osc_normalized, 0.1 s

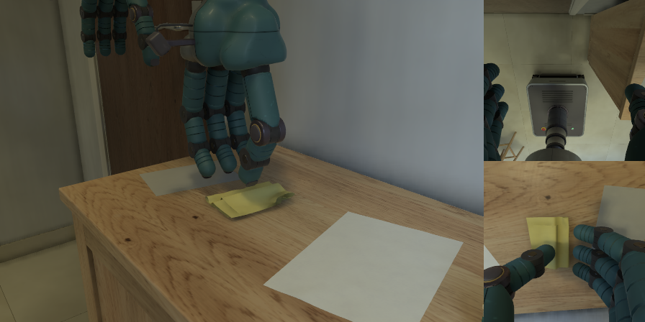R 623 -491 57, 0 0 -100, 10 99 0, 29, tips 0 -31 232, 37 27 234, 0 27 234, -37 27 234. L 650 -60 186, 0 0 -100, 0 -100 0, 202, tips 0 120 232, 37 -117 234, 0 -117 234, -37 -117 234. Camera 252 -995 279, 57 75 -34, 80 -61 -2

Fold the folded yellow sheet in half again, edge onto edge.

[-0.001, -0.001, 0.000, 0.000, 0.000, 0.000, 0.75, 0.000, 0.011, -0.003, 0.000, -0.012, -0.003, 0.000, 0.000, 0.000, 0.000, -0.011, -0.003, 0.000, -0.001, 0.000, 0.000, 0.000, 0.000, -1.00, 0.000, 0.000, 0.000, 0.000, 0.000, 0.000, 0.000, 0.000, 0.000, 0.000, 0.000, 0.000]
